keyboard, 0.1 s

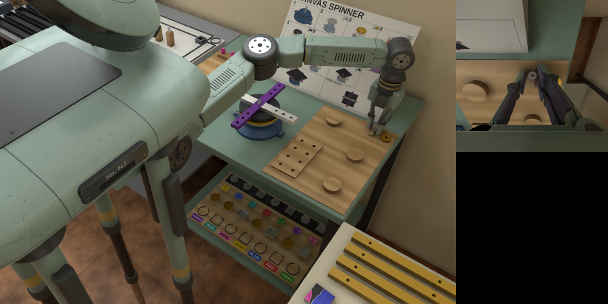R 440 812 917, 0 100 0, 79 0 -61, 22. Base. Camera 836, -1 71 70, 100 1 0

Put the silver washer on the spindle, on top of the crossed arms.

> x13
